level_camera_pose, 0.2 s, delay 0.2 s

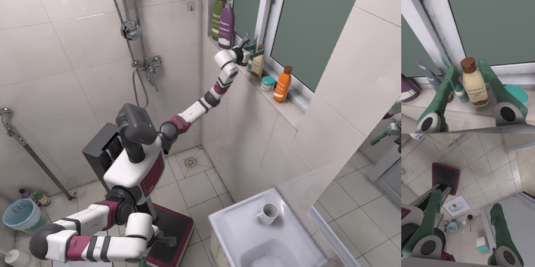R -171 869 242, 0 100 0, -37 0 -93, 100. L 267 583 1053, 81 9 59, 59 0 -81, 42. Camera 2016, 0 75 66, 100 0 0
R457717310500600500463500407100 L567646513581509559559500419042

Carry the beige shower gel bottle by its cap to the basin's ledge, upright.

L574648518581509558559500419042
